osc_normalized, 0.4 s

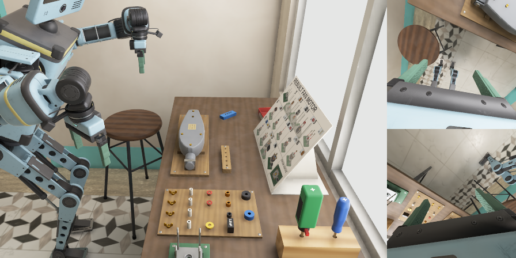R 362 -619 221, 3 12 -99, -71 70 6, 110. L 485 16 249, 0 0 -100, 0 -100 0, 110. Base. Camera 559 -1387 716, 9 86 -49, 99 -11 0

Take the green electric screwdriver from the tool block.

[0.155, 0.047, -0.016, -0.042, -0.008, 0.133, -1.00, 0.000, 0.000, 0.000, 0.000, 0.000, 0.000, -1.00, 0.000, 0.000, 0.000]
